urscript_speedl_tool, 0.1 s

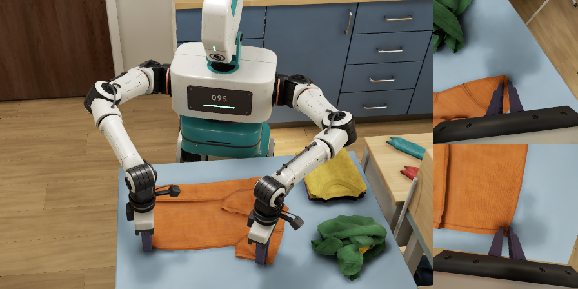R -173 1203 943, 0 100 0, 12 0 -99, 14. L 144 1203 905, 0 100 0, -40 0 -92, 14. Base. Camera 2037, 1 66 75, 100 -2 0

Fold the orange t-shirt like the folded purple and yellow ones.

speedl(in_tool([0.001, -0.012, -0.001, 0.00, 0.00, 0.00]), a=5) # right
rq_move(241) # right
speedl(in_tool([0.000, -0.018, -0.001, -0.04, 0.03, 0.01]), a=5) # left
rq_move(241) # left
set_base([0.000, 0.000, 0.00])
